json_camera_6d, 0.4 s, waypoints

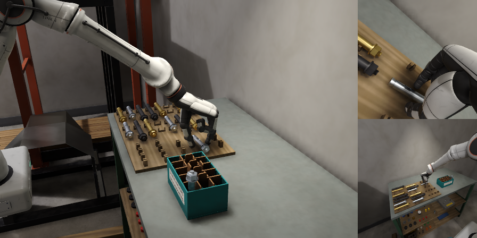R 73 75 1127, 6 94 35, 95 -16 27, 20, tips 21 38 177, 22 95 178, 10 63 93, -14 59 84, -31 57 75. Base. Camera 553, -3 -92 -40
{"arm": {"position": [0.073, 0.075, 1.127], "rotation": [-0.307, -0.316, 0.898, 0.950, -0.158, 0.269], "gripper": 0.020, "thumb": [0.021, 0.038, 0.177], "index": [0.022, 0.095, 0.178], "middle": [0.010, 0.063, 0.093], "ring": [-0.014, 0.059, 0.084], "little": [-0.031, 0.057, 0.075]}, "base": [0.000, 0.000, 0.000]}

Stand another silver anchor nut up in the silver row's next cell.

{"arm": {"position": [0.087, 0.091, 1.086], "rotation": [-0.309, -0.366, 0.878, 0.950, -0.161, 0.267], "gripper": 0.021, "thumb": [0.021, 0.036, 0.177], "index": [0.021, 0.096, 0.178], "middle": [0.009, 0.062, 0.105], "ring": [-0.014, 0.057, 0.094], "little": [-0.030, 0.054, 0.084]}, "base": [0.000, 0.000, 0.000]}
